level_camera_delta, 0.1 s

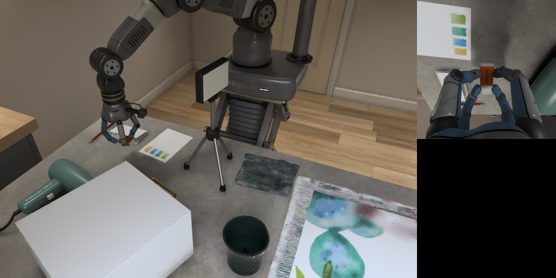R -254 549 752, 0 100 1, -94 1 -33, 29, tips 0 -21 123, 22 0 123, 0 22 123, -22 0 122. Camera 625, -1 59 80, 100 1 0

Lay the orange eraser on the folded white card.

R488496555500498500485t500509496i487500495m500487495r512500496
